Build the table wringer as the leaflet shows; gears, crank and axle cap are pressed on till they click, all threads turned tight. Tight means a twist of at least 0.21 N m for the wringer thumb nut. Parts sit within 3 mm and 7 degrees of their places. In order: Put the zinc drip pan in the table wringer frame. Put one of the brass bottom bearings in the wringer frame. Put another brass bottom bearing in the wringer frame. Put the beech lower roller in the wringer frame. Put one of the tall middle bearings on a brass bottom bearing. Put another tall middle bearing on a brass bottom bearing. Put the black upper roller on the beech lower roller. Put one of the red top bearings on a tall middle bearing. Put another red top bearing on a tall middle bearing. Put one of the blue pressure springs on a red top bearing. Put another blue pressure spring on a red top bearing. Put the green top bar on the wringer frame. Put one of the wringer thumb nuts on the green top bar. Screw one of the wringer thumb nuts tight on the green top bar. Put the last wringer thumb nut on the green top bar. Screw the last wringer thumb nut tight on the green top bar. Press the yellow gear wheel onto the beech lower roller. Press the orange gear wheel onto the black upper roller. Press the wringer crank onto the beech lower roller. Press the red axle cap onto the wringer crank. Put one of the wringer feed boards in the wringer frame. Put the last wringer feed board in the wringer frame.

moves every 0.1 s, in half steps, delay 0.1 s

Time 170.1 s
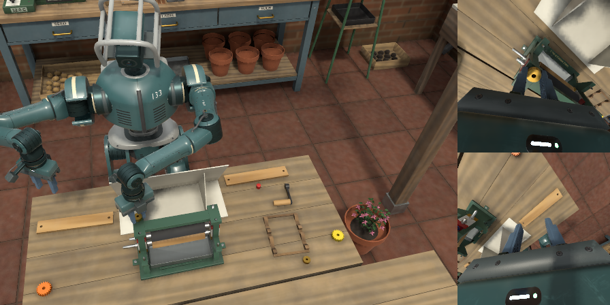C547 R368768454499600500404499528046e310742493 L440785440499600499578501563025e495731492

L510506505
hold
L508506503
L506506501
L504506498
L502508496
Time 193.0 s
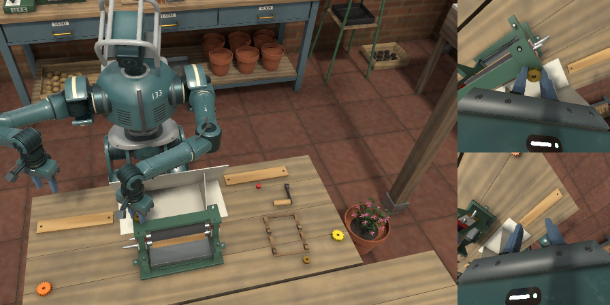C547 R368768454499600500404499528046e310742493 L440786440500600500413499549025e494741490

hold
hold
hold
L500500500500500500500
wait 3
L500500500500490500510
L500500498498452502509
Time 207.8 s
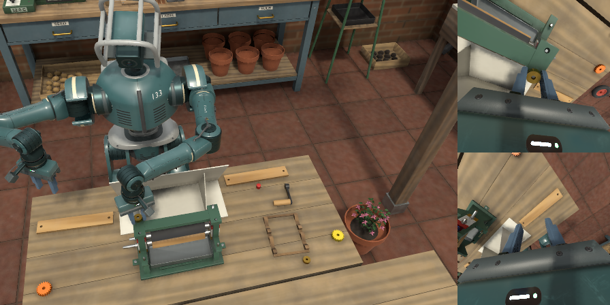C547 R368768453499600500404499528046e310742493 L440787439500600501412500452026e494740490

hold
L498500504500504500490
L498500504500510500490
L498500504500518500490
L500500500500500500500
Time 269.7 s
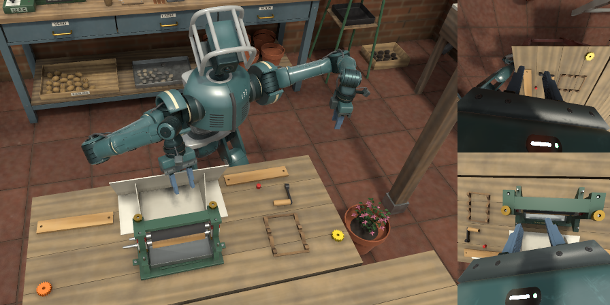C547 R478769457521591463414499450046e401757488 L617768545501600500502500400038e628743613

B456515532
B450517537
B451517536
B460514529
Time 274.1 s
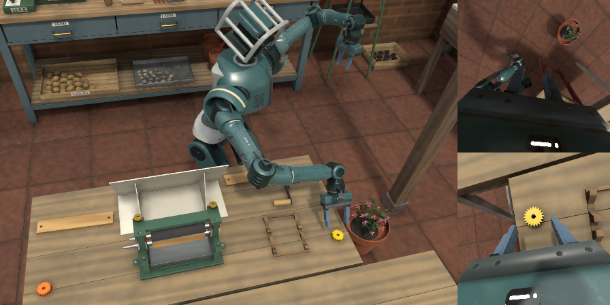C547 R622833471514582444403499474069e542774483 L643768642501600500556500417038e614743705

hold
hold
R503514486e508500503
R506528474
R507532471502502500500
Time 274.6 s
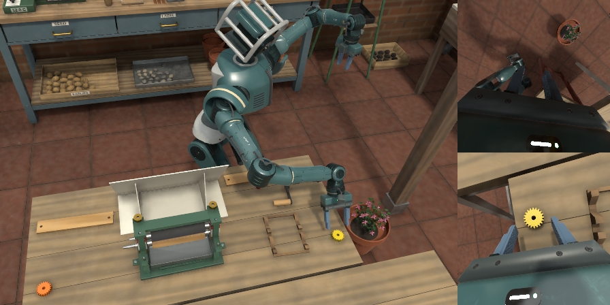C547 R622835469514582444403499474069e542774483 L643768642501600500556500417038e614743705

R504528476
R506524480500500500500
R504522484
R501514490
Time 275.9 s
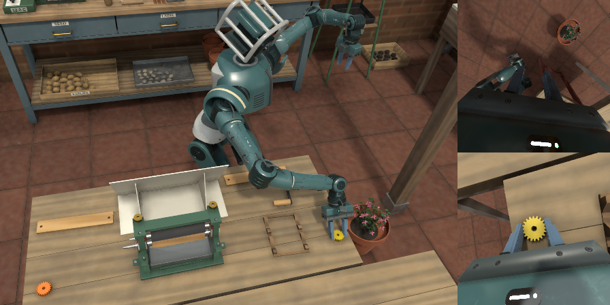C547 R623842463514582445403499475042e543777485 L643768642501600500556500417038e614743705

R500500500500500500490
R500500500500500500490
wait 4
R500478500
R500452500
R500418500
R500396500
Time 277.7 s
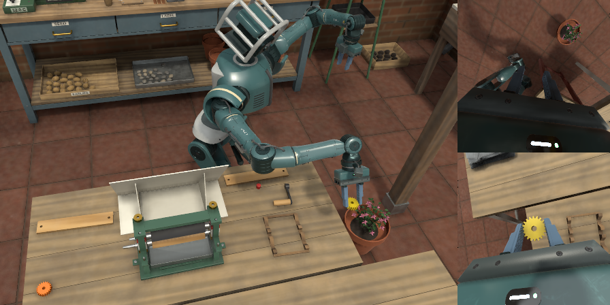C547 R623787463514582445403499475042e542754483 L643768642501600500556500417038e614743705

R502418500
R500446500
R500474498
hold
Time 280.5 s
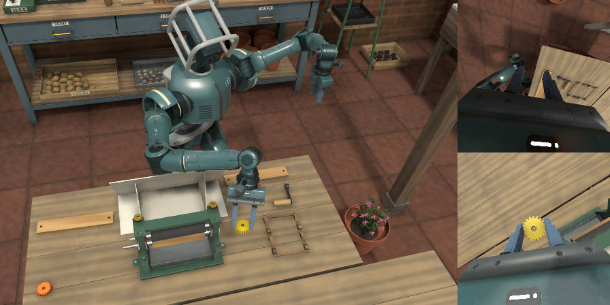C547 R524767422494582443400499509042e458746471 L604768583501600500525500403038e598742652

hold
hold
hold
hold
hold
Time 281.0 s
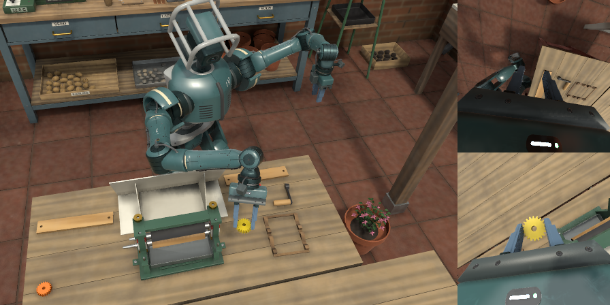C547 R525767422494582443400499509042e458746471 L604768583501600500525500403038e598743652

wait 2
Re498492502
Re493476505
R500500500e491464509
Re493460511
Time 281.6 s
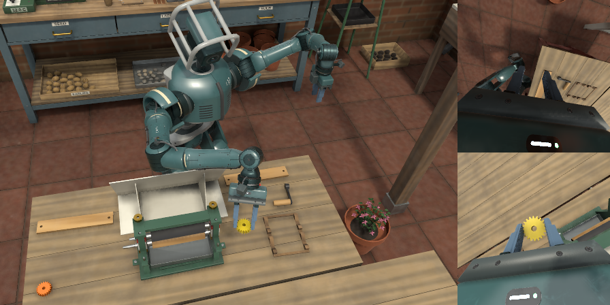C547 R525767422494582443400499510042e458743471 L604768583501600500525500403038e598743652

Re495460514
Re497460514
R500500502e498460516
Re500460518
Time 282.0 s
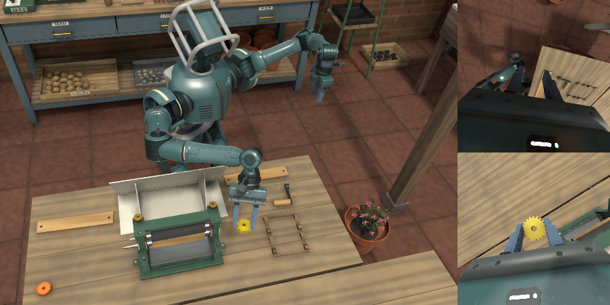C547 R525767422494582443400499510042e456735474 L604768583501600500525500403038e598743652

Re502462518
Re502466518
R500500500
hold
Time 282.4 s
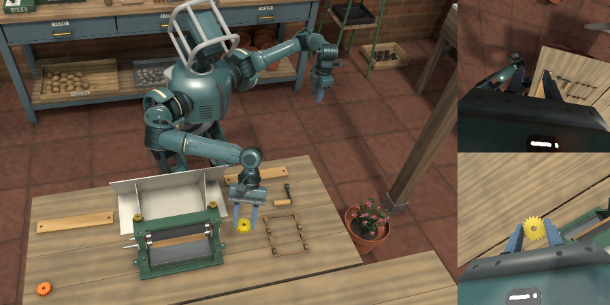C547 R525767422494582443400499510042e457727478 L604768583501600500525500403038e598743652

hold
hold
R480500500503500492500
R454500502506502484500
R423498503510502475500
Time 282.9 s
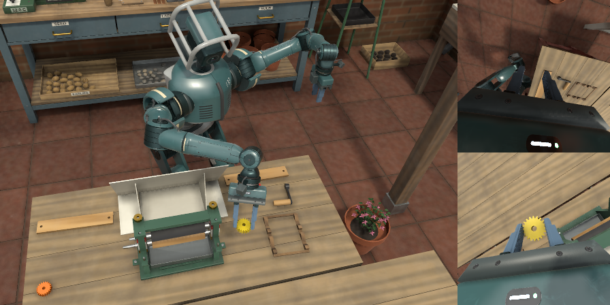C547 R524768422495582443400501509042e455727478 L604768583501600500525500403038e598743652

R403496505513504467500
R391494504514504461500
R383494505514504459500
R381496505516504459500
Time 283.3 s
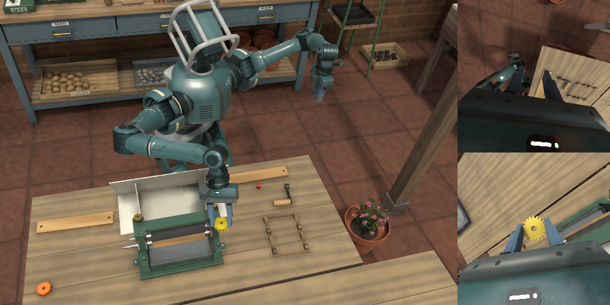C547 R505767423513586450403522513042e428733477 L604768583501600500525500403038e598743652

R379494505516504459500
R379494503516504459500
R379492503514504459500
R379492503514504459500
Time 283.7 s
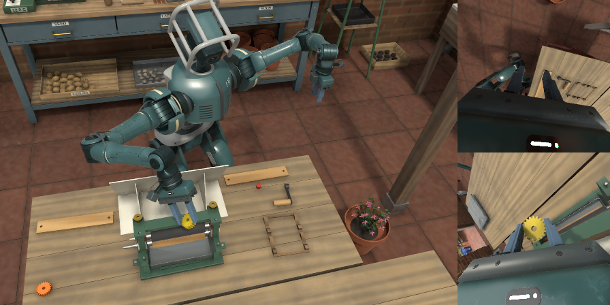C547 R479765424538583459415548519042e401752484 L604768583501600500525500403038e598743652

R379492503516504459500
R381492503516504459500
R379490503516504459500
R377490502516504459500
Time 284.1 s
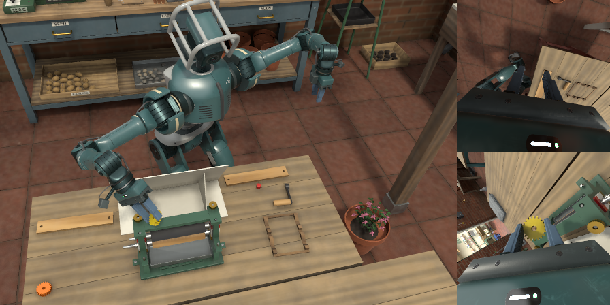C547 R454763425561572466433569527042e389771494 L604768583501600500525500403038e598743652

R379494503514504459500
R383512503514504459500
R393536502516504461500
R418570500513504465500
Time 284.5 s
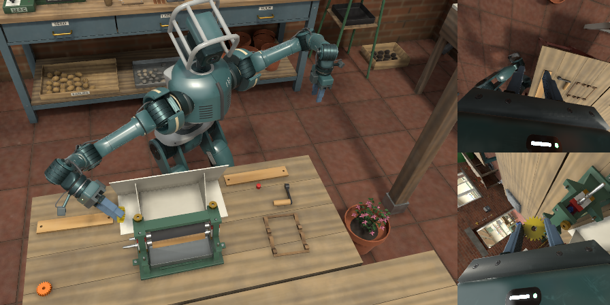C547 R428763425579554471458583537042e385781501 L604768583501600500525500403038e598743652

R446598501511504473500
R472618499508502481500
R492624499505502486500
R500626500503502488500
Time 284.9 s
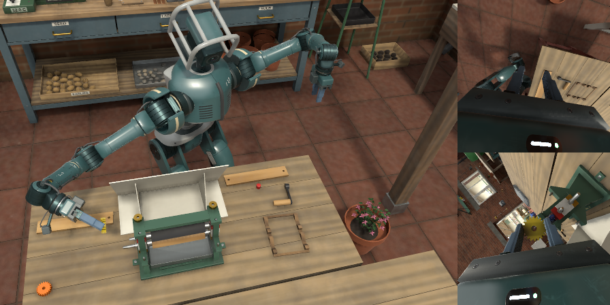C547 R416782426588538473477586545042e384791508 L604768583501600500525500403038e598743652

R502624502503502488500e514548521
R506616503505502490500e519546512
R512600503505500492500e519538508
R524562506502500496500e513530511
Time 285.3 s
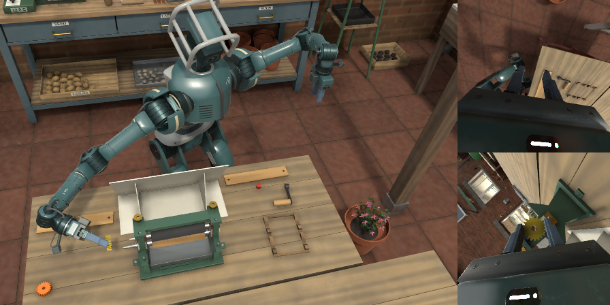C547 R416808426591531473485587547042e386801513 L604768583501600500525500403038e598742652

R533524507
R526504506500500500500
hold
hold
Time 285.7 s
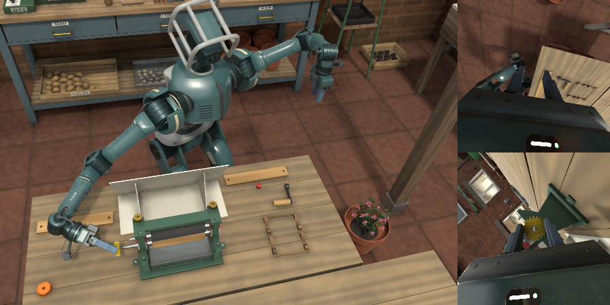C547 R421816427592529473486587548042e388805515 L604768583501600500525500403038e598743652

hold
hold
R504500500
R508502503
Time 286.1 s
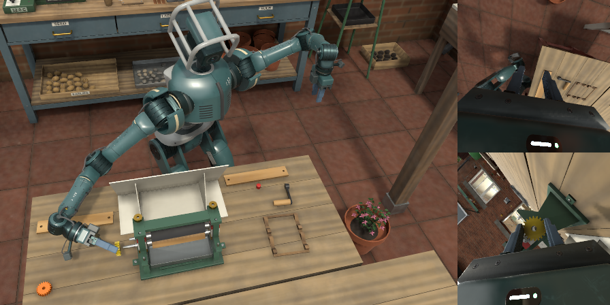C547 R421816427592529473487587548042e388806515 L604768583501600500525500403038e598743652

R512502505498502500500
R512500505
R512500503
R510500503
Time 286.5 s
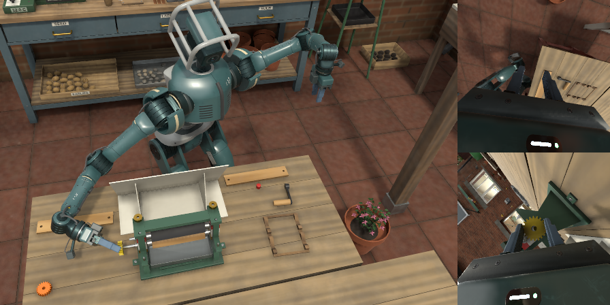C547 R423816428591529472487587548042e388807517 L604768583501600500525500403038e598743652

R512500503
R512500503e493494505
R512500503
R512500503
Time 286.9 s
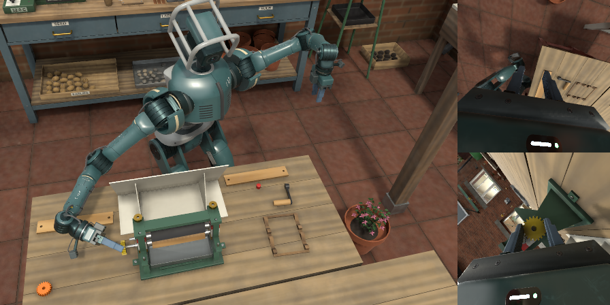C547 R426816429591529472487587548042e388807518 L604768583501600500525500403038e598742652

R512500503
R510500503
R510500503
R512500503
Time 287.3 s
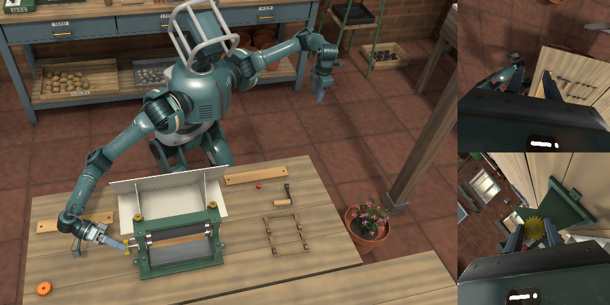C547 R428816429591529472487587548042e388807519 L604768583501600500525500403038e598742652

R512500503
R512500503
R512500503
R512500503
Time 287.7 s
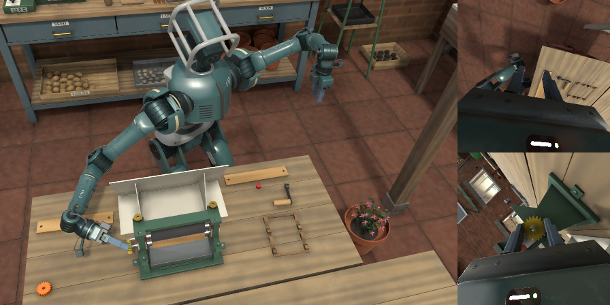C547 R431816430591529472487587548042e388808520 L604768583501600500525500403038e598742652

R512500503
R510500503
R510500503
R510500503
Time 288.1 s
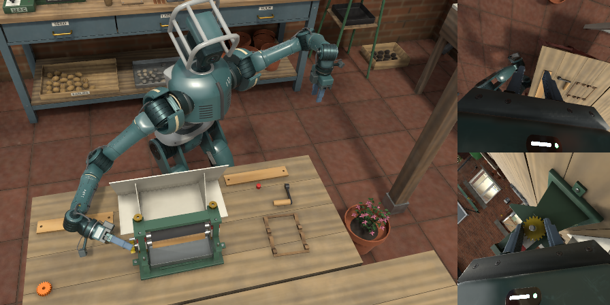C547 R433816430591529472487587548042e388808521 L604768583501600500525500403038e598742652

R508500501
hold
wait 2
R508498503
R514498503
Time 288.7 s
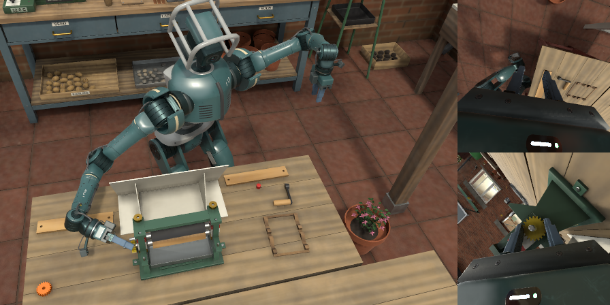C547 R434816431591529472487587548042e388808521 L604768583501600500525500403038e598742652

R516500504
R520500506500498500500
R524500506
R527500507
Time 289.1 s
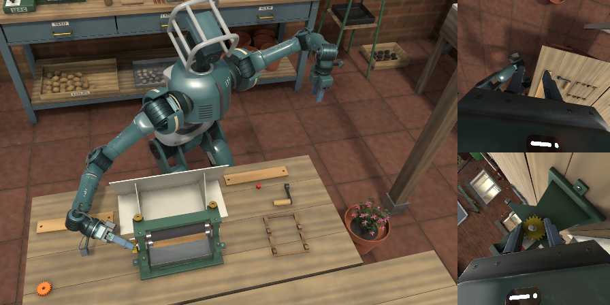C547 R434816431591529471487587548042e387809522 L604768583501600500525500403038e598742652

R531500509
R535500509
R539500512
R543500512
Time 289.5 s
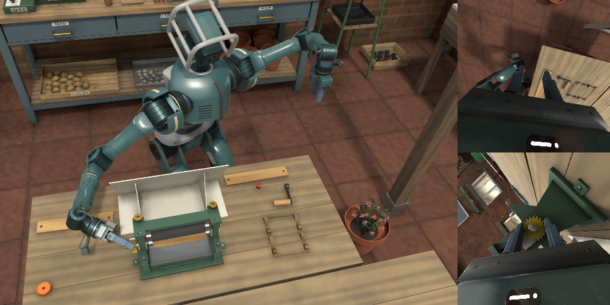C547 R435816431591529469488587547042e387809523 L603768583501600500525500403038e598742652

R543500512
hold
R504498500500500500500
hold
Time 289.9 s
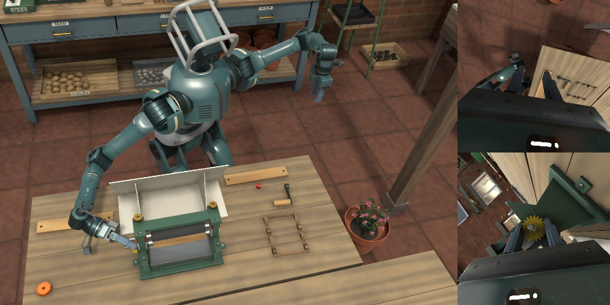C547 R436816431590529469488587547041e387809523 L603768583501600500525500403038e598742652

hold
hold
hold
hold
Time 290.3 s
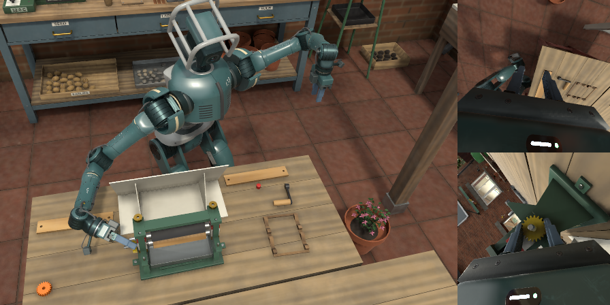C547 R436816431590530469487587547041e387808523 L604768584501600500525500403038e598742653

R506498501
R500498500
R496498498
R492498497
R488498497
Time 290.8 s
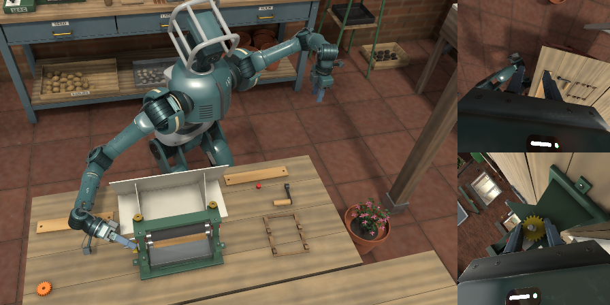C547 R436816431590530469487587547041e387808523 L604768584501600500525500403038e598742653

R486498497
R500500500
hold
hold
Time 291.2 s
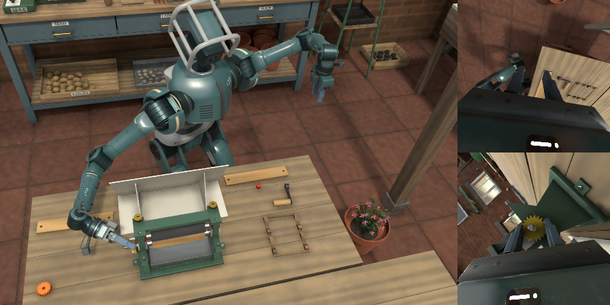C547 R436816431590530470487587547041e387808523 L604768584501600500525500403038e598742653

hold
hold
hold
R498498500500500500514
hold
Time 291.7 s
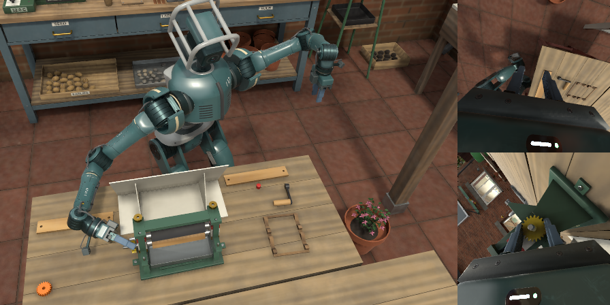C547 R436816431590530469487587547041e387808523 L604768583501600500525500403038e598742652

hold
hold
R498500500
R478500496
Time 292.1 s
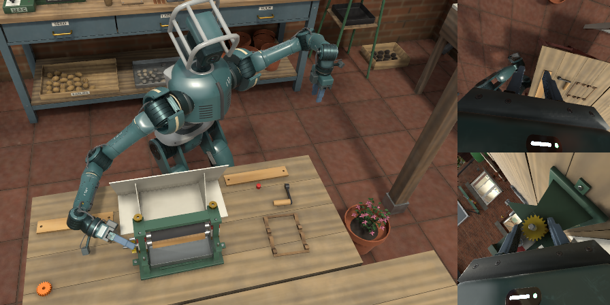C547 R435816431590530469487587547055e387808523 L604768583501600500525500403038e598742652

R455500490
R435500486500502504500
R421500486499502510514e489476485
R408498497502506524500e480466498
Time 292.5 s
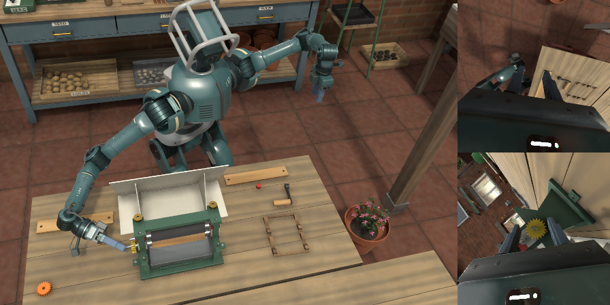C547 R425816429590531469486587547055e386805521 L604768583501600500525500403038e598742652

R401496509502510540500e468456515
R396494520503514557500e461446534
R393494524502516566500e460444542
R396498518501518570500e464442537
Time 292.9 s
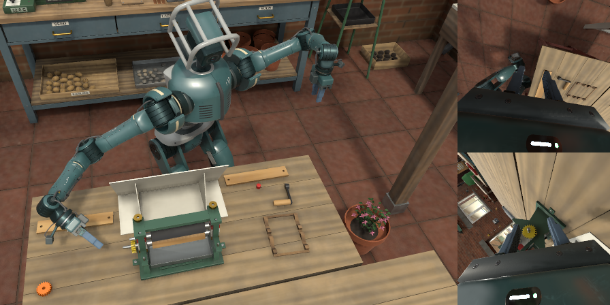C547 R404815431573558463463578550056e380797523 L604768583501600500525500403038e598742652

R399508504503518571500e474446524
R407520483503518571500e484450504
R415532464503518571500e492454483
R423544442501518572500e500456460
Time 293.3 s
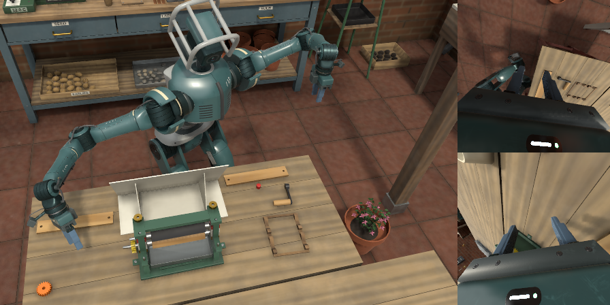C547 R383817430530586457436551558069e374785528 L604768583501600500525500403038e598742653

R429552427501518570500e510456437
R438556418502518568500e522458416
R444556418502518562500
R458544436501514550500
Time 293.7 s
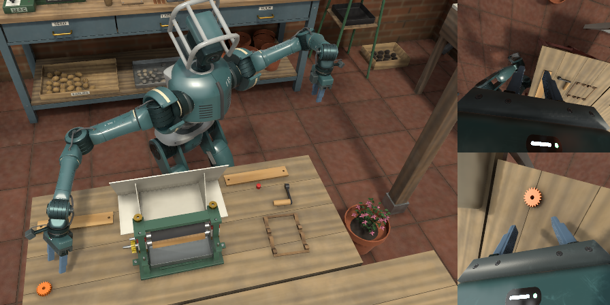C547 R369828415479588458427515567069e376776516 L604768583501600500525500403038e598742653

R470528455501508534500
R484514478500504518500
R495504493
R500500500
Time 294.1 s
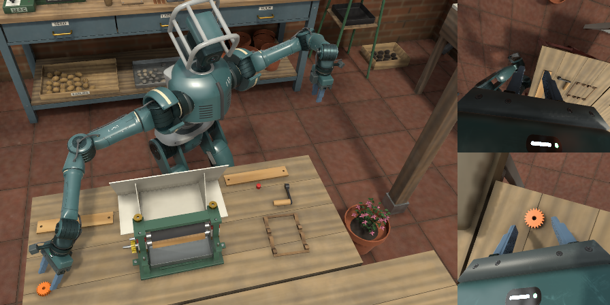C547 R363833407459582460430499571069e382771502 L604768583501600500525500403038e598742653

hold
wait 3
R502500500
hold
hold
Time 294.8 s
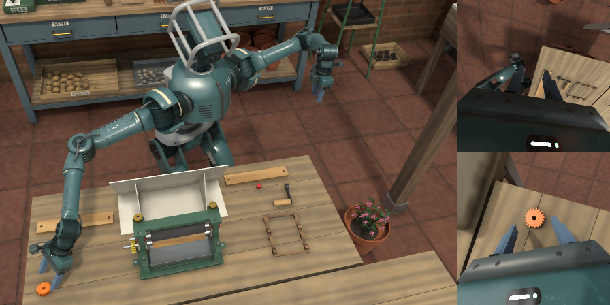C547 R364833407459582460430499571069e382771502 L604768583501600500525500403038e598742653

hold
R491516493
R483532486
R481534484498500502500
R485528487
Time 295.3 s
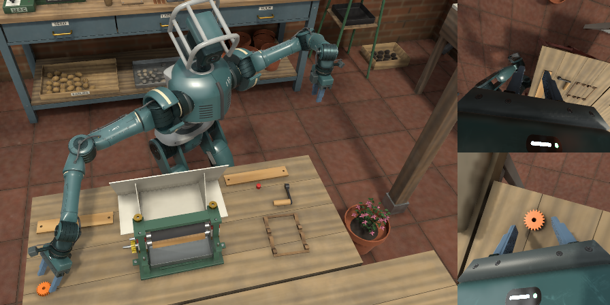C547 R362836406459582460430499571069e384770500 L604768583501600500525500403038e598742653

R487524489
R487522489
R493514491
hold
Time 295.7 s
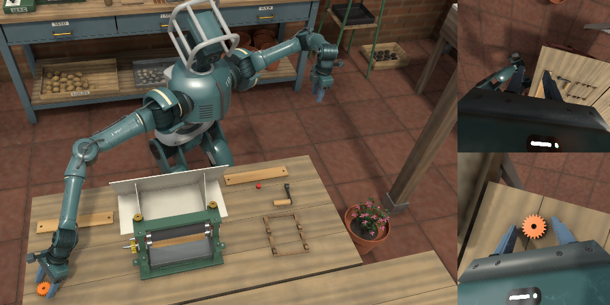C547 R359842403458581460430499571069e388769495 L604768583501600500525500403038e598742653

hold
R500500500500500500460
R500500500500500500460
R500500500500500500460
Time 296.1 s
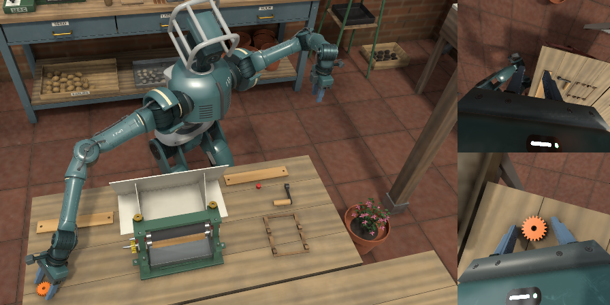C547 R359842402458581460430499571064e389768494 L604768583501600500525500403038e598742653

R500500500500500500460
R500500500500500500460
R500500500500500500490
R500500500500500500490
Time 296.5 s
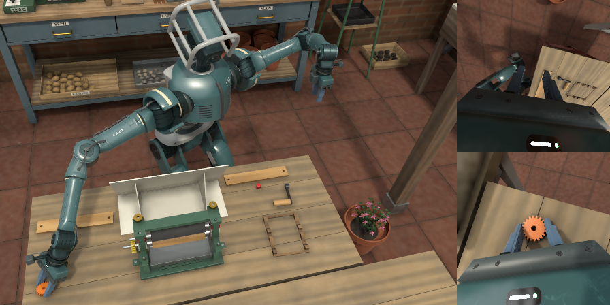C547 R359842402458581460430499571042e389768494 L604768583501600500525500403038e598742653

R500500500500500500490
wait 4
R502478500500500498500e491494507
R512456505503500492500e482494518
R540448518509500473500e475498532
R574452529513500449500
